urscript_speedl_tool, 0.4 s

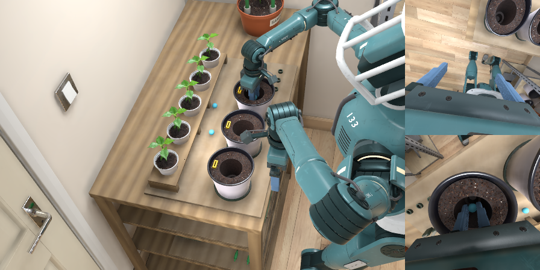R 58 1173 1106, 0 100 0, -53 0 -85, 19. L 97 986 662, 0 100 0, 30 0 95, 110. Base. Camera 2111, -9 78 62, 99 11 0

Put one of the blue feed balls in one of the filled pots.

speedl(in_tool([0.001, 0.001, 0.064, 0.00, 0.00, 0.00]), a=5) # right
rq_move(217) # right
speedl(in_tool([0.000, 0.000, 0.000, 0.00, 0.00, 0.00]), a=5) # left
rq_move(0) # left
set_base([0.000, 0.000, 0.000])
